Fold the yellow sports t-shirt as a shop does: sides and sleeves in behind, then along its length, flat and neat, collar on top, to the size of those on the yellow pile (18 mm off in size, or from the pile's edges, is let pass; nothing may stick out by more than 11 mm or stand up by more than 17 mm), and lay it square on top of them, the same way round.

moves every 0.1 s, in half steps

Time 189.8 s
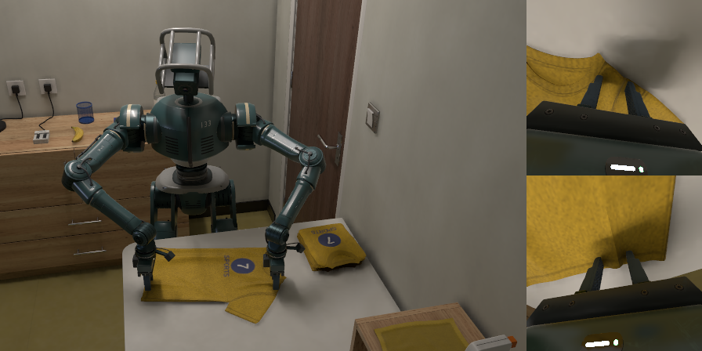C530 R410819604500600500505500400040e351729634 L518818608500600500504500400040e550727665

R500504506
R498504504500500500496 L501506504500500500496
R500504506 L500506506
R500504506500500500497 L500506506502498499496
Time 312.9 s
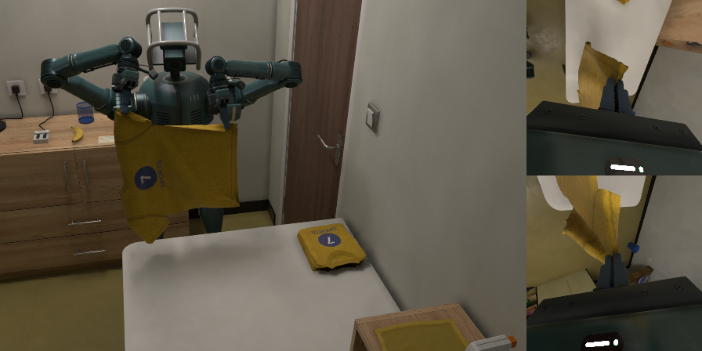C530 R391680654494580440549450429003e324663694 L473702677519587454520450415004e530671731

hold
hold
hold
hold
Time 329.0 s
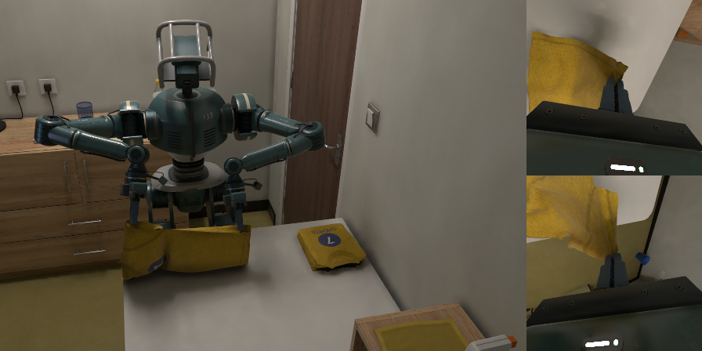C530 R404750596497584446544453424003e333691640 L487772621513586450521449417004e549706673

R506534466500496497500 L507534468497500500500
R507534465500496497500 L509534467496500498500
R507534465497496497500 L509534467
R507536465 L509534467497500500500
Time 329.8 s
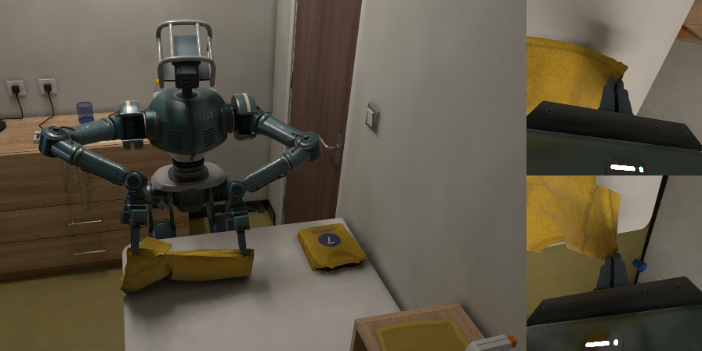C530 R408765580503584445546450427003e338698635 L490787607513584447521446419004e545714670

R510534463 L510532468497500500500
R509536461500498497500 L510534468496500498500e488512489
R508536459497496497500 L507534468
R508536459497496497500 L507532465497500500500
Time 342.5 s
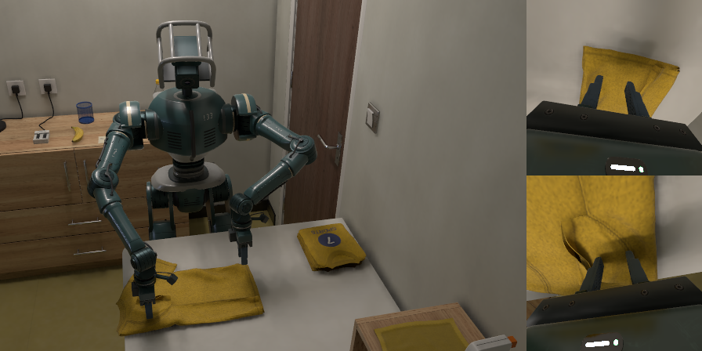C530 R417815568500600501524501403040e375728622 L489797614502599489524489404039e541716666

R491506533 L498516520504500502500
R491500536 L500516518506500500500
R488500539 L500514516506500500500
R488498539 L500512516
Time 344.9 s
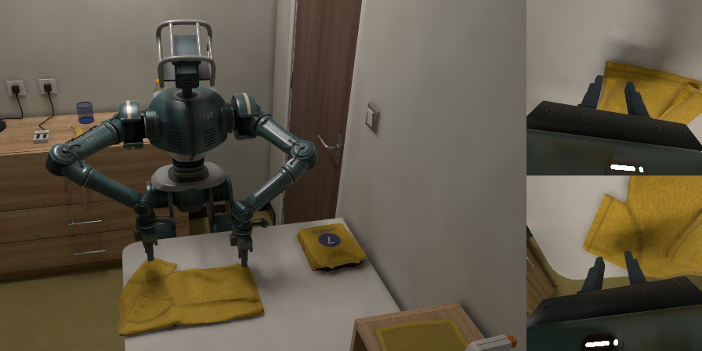C530 R408803624500600501538501407036e343711630 L489809625500600500524500403039e543722668

R497526539500496500500
R496528532500496500500
R496530527
R498530523e498526501
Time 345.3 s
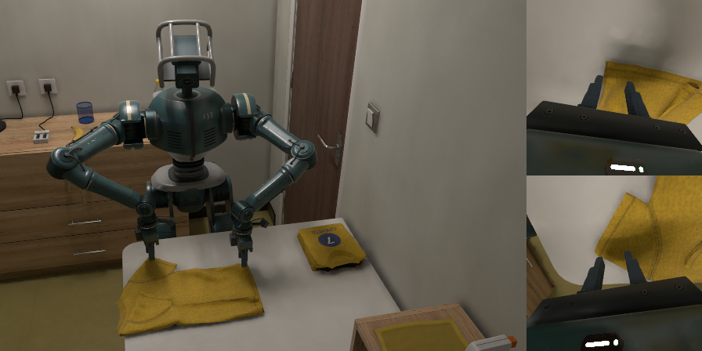C530 R407809631500600500540500408036e343715629 L489809625500600500524500403039e543722668

R499530517e497538505
R499532511
R498530507
R498520504
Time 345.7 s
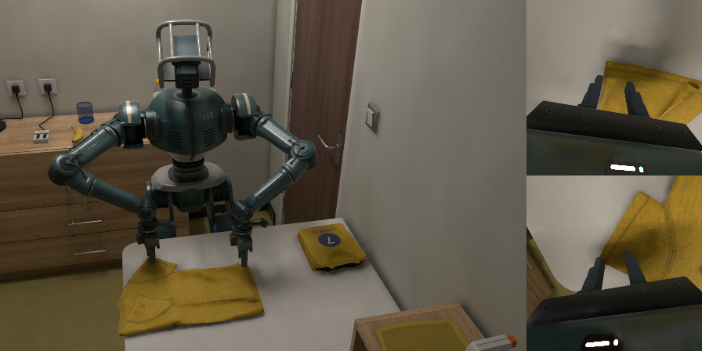C530 R407815634500600500540500408036e343721630 L489809625500600500524500403039e543722668

hold
hold
hold
R502504499
R502510499
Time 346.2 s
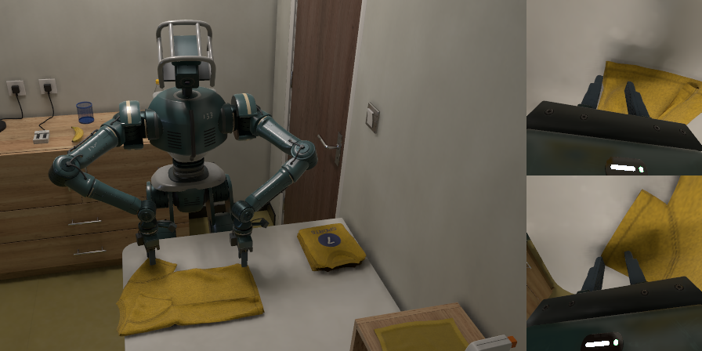C530 R407817634500600500540500408036e344722630 L489809625500600500524500403039e543722668

R500512500
R498512501
R500508500500500500497
R498504501501500502508
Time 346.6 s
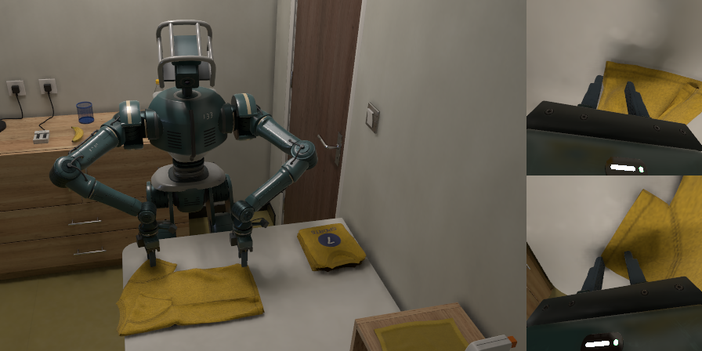C530 R407818634500600500540500408036e344723630 L489809625500600500524500403039e543722668

hold
hold
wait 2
R498506501500500500494
hold
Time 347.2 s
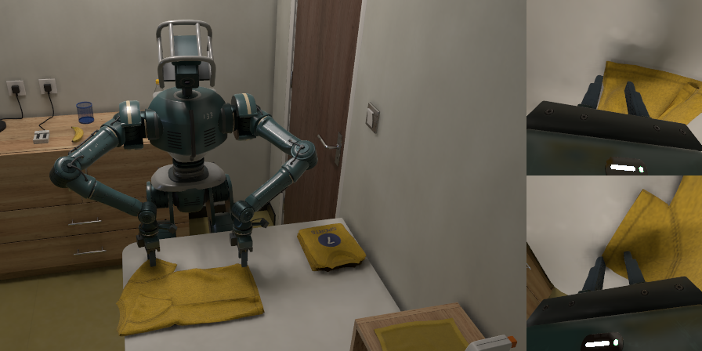C530 R407818634500600500540500408033e344723630 L489809625500600500524500403039e543722668

hold
hold
R498506501503500500494
hold
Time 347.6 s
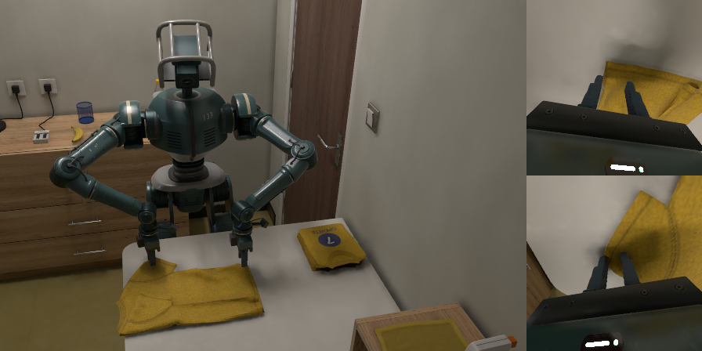C530 R407818634500600501540501409024e344723630 L489809625500600500524500403039e543722668

hold
hold
R498506501500500500495
hold
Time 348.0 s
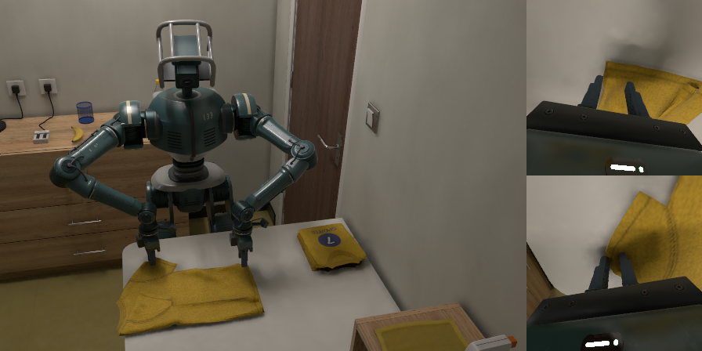C530 R407818634500600500540500409019e344723630 L489809625500600500524500403039e543722668

hold
R497506503501500502500
R497506503501500502494
hold
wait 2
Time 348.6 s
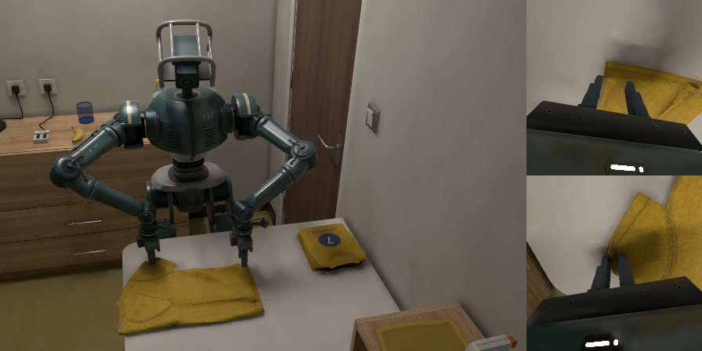C530 R407818634500600500541500409014e344723630 L489809625500600500524500403039e543722668

R497506500501500502495
hold
hold
hold
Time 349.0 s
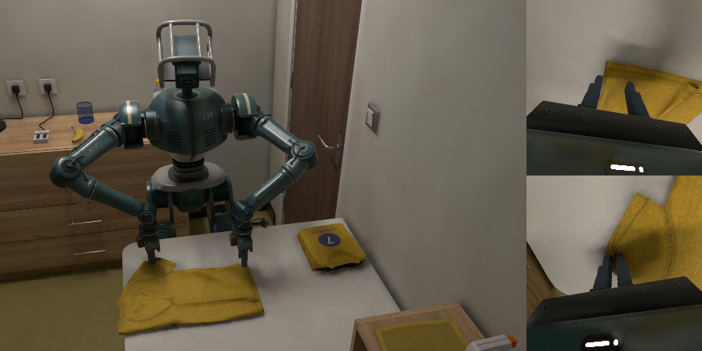C530 R407818634500600501541501409010e344723630 L489809625500600500524500403039e543722668

R498506501500500500497
R498506501500500500497
hold
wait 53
R495496504504502502500
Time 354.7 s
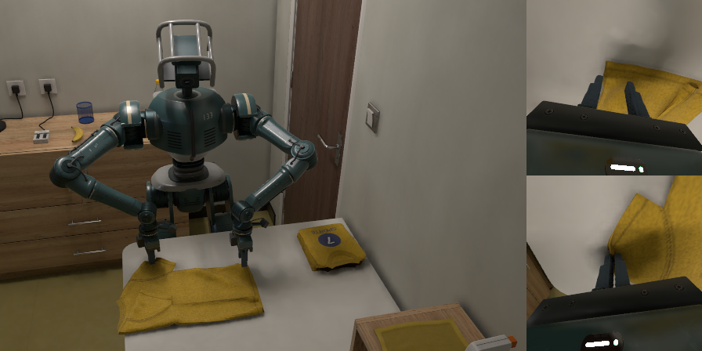C530 R407818634500600501541501409005e344723630 L489809625500600500524500403039e543722668

R492486506508502504500
R491478505510502502495
R493474501510500502500
R494474500510500502500
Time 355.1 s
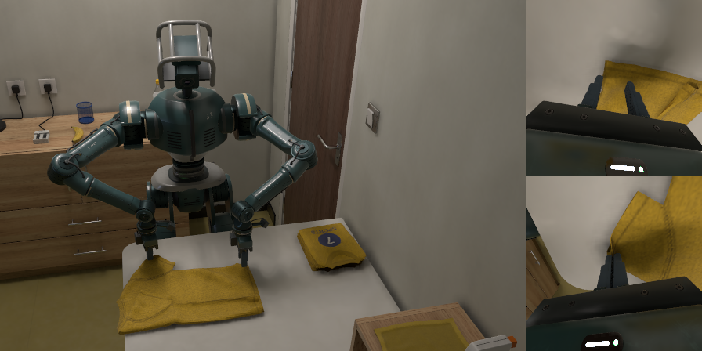C530 R406814635498600507540508409002e343721630 L489809625500600500524500403039e543722668

R493472498511500504500
R492470496513500502500
R490468495513500502500
R488468495514500504500
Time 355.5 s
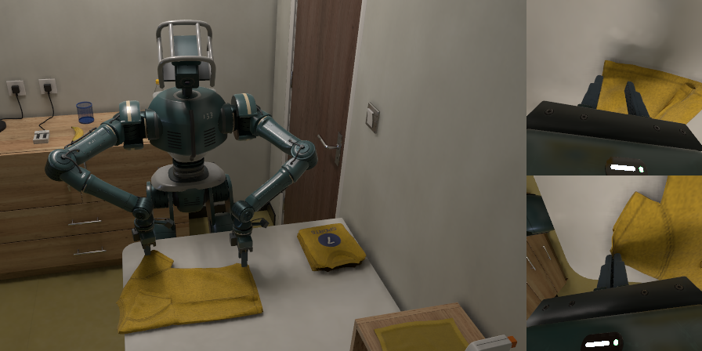C530 R404807634496599516540516410002e341717631 L489809625500600500524500403039e543722668

R489470493513500502500
R495480497
hold
R498500501501500502500
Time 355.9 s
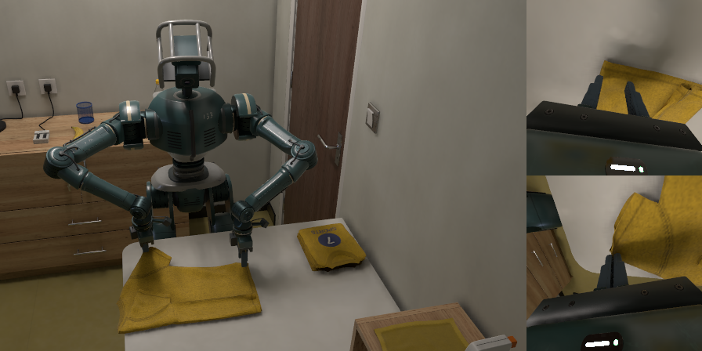C530 R403804633495598520540520411002e339715632 L489809625500600500524500403039e543722668

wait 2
R500500500
hold
L498502507
L494506515
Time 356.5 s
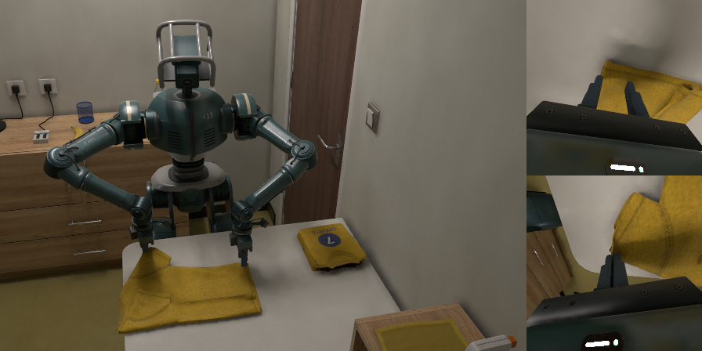C530 R402804633495598521540521411002e340715632 L489809626500600500524500403039e543722668

L494512518500500500497
L496516517
L498518513
L498520507
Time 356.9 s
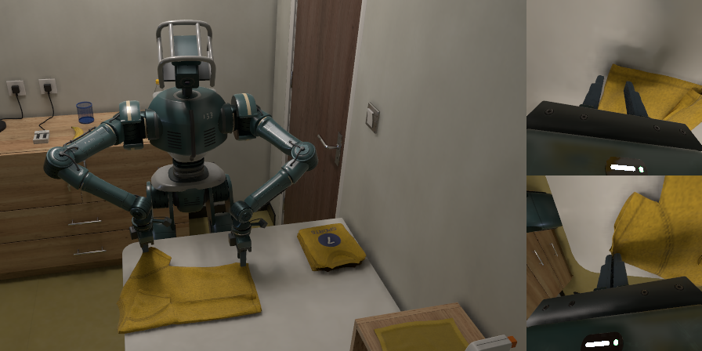C530 R402804633495598521540521411002e340715632 L488812629500600500524500403036e543723668

L500522503
L500524500
L500520500
hold
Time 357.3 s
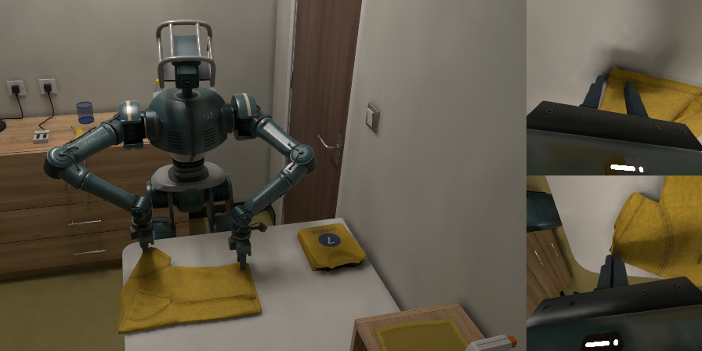C530 R402804633495598521540521411002e340715632 L488817630500600500524500403036e542726668

hold
hold
L500504500
L500508500
L500512500
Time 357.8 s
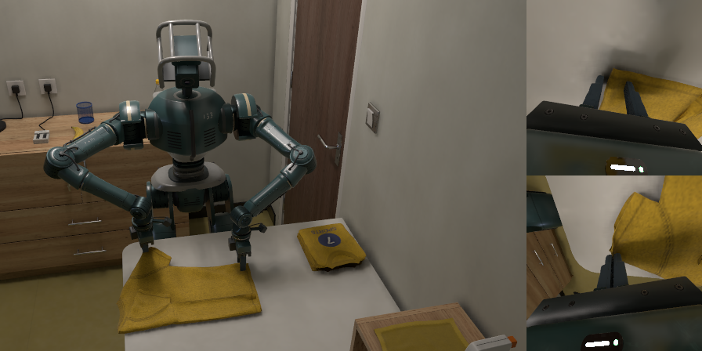C530 R402804633495598521540521411002e340715632 L488817630500600500524500403036e542727668

L500510500
hold
hold
L500504500500500500500
L501504502500500500493
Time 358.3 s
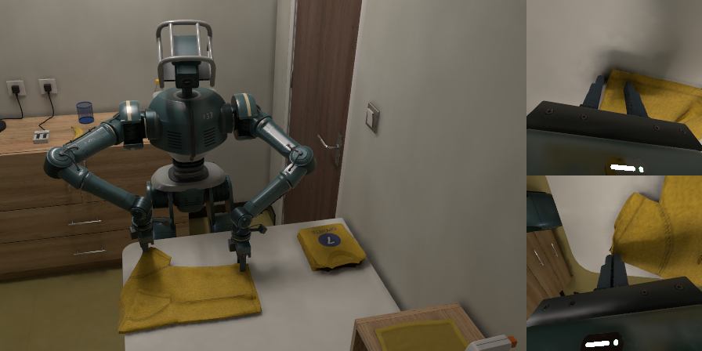C530 R402804633495598521540521411002e340715632 L488818629500600500524500403036e542727668

hold
hold
hold
L500504503500500500490
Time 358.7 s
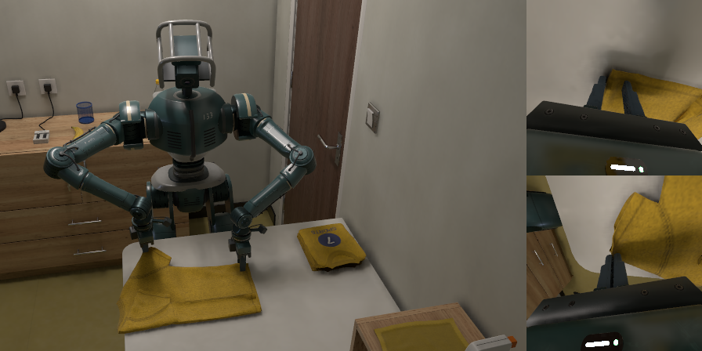C530 R402804633495598521540521411002e340715632 L488818629500600499524499403029e542727668

L500504503503500500490
L500504503503500500500
hold
L500504503500500500493
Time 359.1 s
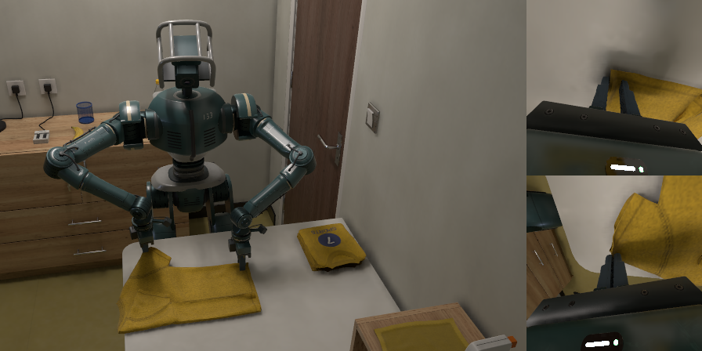C530 R402804633495598521540521411002e340715632 L488818629500600499524499403020e541727668

hold
hold
hold
L500504506503500500495
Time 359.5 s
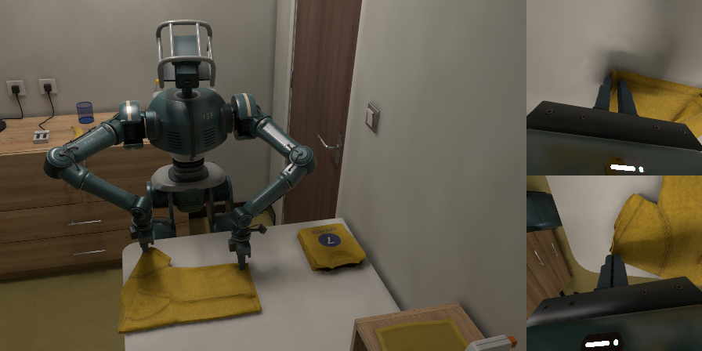C530 R402804633495598521540521411002e340715632 L488818629500600499524499403013e542727668

hold
hold
L500504503
L500504503500500500495
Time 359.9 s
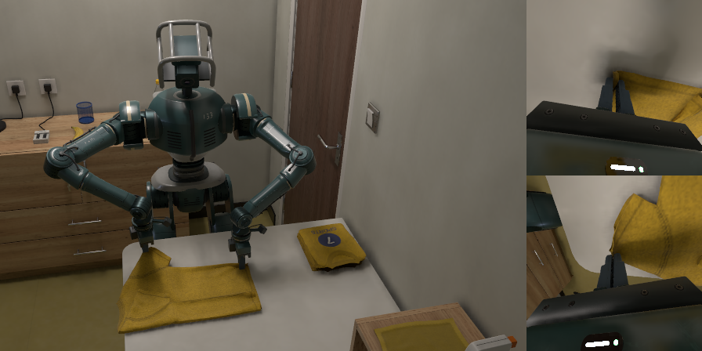C530 R402804633495598521540521411002e340715632 L488818629500600499524499403004e541727668

hold
hold
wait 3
R500498503503500500500 L500498506507500502500
R498498504506500500500 L501492510511500504500
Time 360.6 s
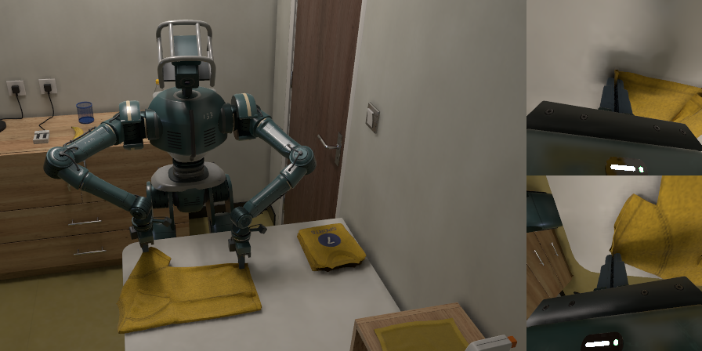C530 R402804633495598521540522411002e340715632 L488818630500600501524501403003e542727668

R497498505506500500500 L499488511513500502500
R496498508506500500500 L498484510513500502500
R498498510507500502500 L495484510513500502500
R496500511507500502500 L496484511513500502500
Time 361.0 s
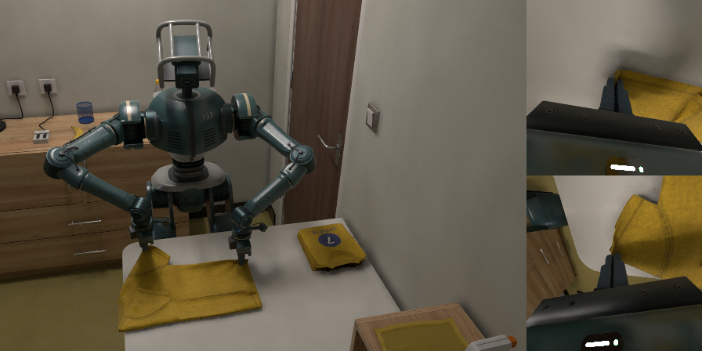C530 R402803635494596526539526412002e340716632 L487815632498600509524510403003e542726668

R496500511507500502500 L496484514514500504500
R495500512507500502500e502498499 L496484514514500504500
R496500508e502496499 L496488508
Re502496499
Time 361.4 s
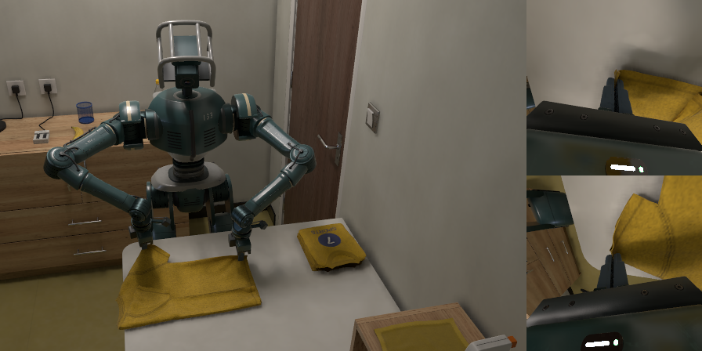C530 R401803637493595530539530413002e340715632 L486812634495598518523518404003e542726667

hold
hold
hold
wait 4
R493500511506500500500 L496500511506498500500
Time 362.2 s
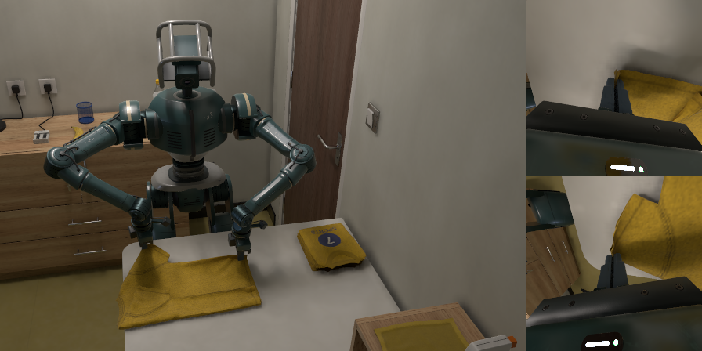C530 R401804637493595530539530413002e340715632 L486812634496598518523518404003e541725667

R488500520510500502500 L491500521508498501500
R485500526510500502500 L488500526510500502500
R485500526510498502500 L486500527510500502500
R484500527513500502500 L486500527510500502500
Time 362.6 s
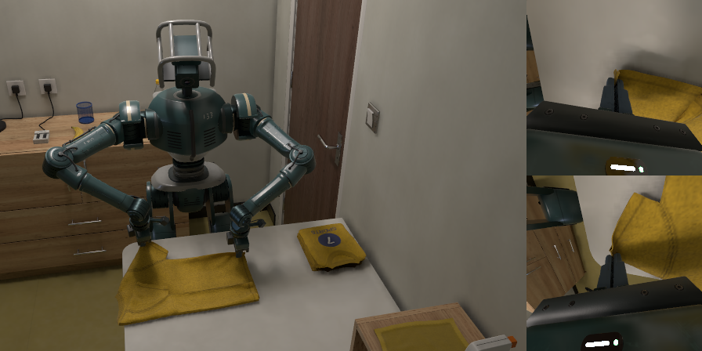C530 R398804641491593535539535415002e338716633 L485812638494597523523524406003e541726667

R485500526513500502500 L485500526507500502500
R486500527511500504500 L486500527507500502500
R485500529510500502500 L486500527510500502500
R485500529510500502500 L488502529510500502500
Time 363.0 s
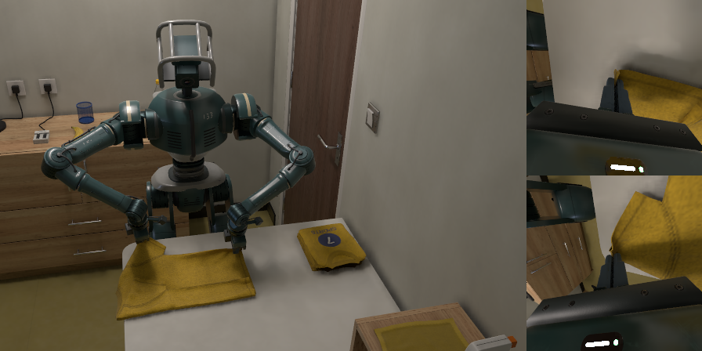C530 R395804648489590543538544419002e336717634 L481812645493595530523530408003e541728667

R485500529510500502500 L486500527510500502500
R486500527510500502500 L485500529508500501500e497498497
R486500527510500502500 L485500529507500502500
R486500530510500502500 L485500529507500502500
